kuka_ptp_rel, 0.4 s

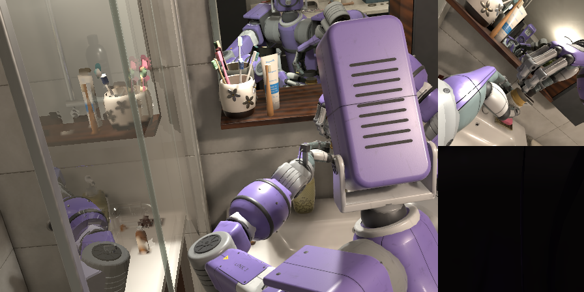R joints 110 70 -49 79 118 -109 -55, 429 -378 371, 1 0 -100, 19 98 0, 36, tips 15 22 124, 21 73 125, 4 74 125, -12 69 122. L joints 98 -6 -81 81 -141 18 -63, 433 -371 317, -37 -91 -18, -93 38 0, 35, tips 15 -21 124, 21 -71 126, 4 -72 125, -12 -65 122. Torso joints 451. Camera -292 635 938, 69 -58 -42, -68 -72 -12

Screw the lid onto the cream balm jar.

R: PTP_REL {A1 -0.55, A2 0.44, A3 0.10, A4 0.67, A5 0.35, A6 0.26, A7 -0.32}
R: GRIP(21.3)
L: PTP_REL {A1 -0.02, A2 0.00, A3 0.03, A4 0.05, A5 -0.05, A6 0.05, A7 0.01}
L: GRIP(20.4)
